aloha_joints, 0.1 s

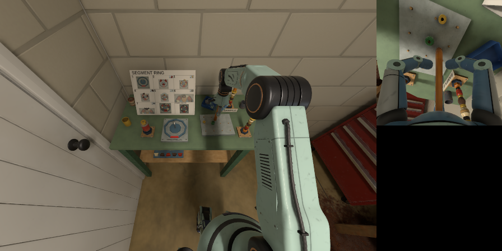R joints -12 48 67 -1 58 11, 607 132 105, 0 1 -100, 100 2 0, 28, tips 0 -22 133, 19 11 133, -19 11 132. Torso joints 292. Base. Camera 43 223 713, 57 10 -82, 18 -98 0
[-0.207, 0.836, 1.173, -0.021, 1.016, 0.196, 0.20, 0.000, -0.022, 0.133, 0.019, 0.011, 0.133, -0.019, 0.011, 0.132, 0.292, 0.000, 0.000, 0.000]

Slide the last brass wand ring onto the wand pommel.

[-0.208, 0.805, 1.163, -0.020, 1.057, 0.196, 0.20, 0.000, -0.023, 0.133, 0.020, 0.011, 0.132, -0.019, 0.011, 0.132, 0.292, 0.000, 0.000, 0.000]
